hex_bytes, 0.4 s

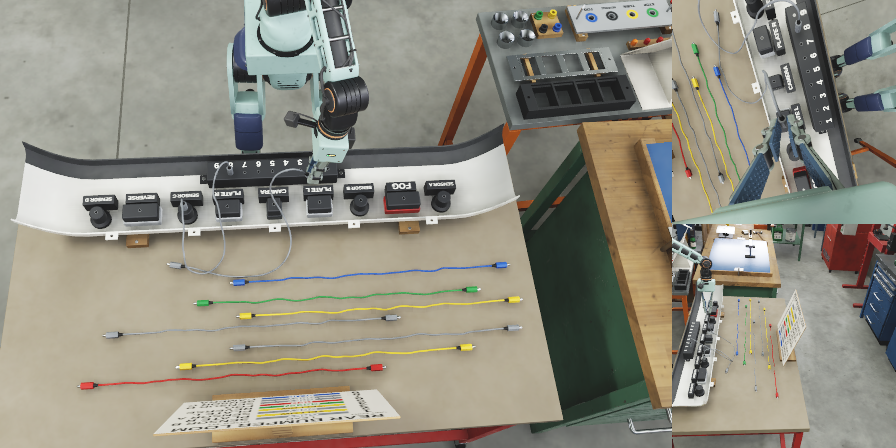R 10 1211 672, -19 98 -2, -7 1 100, 14. Base. Camera 1397, 4 91 41, 100 -5 0

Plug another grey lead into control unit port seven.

CF0ABA92A804C59809FFF800800800
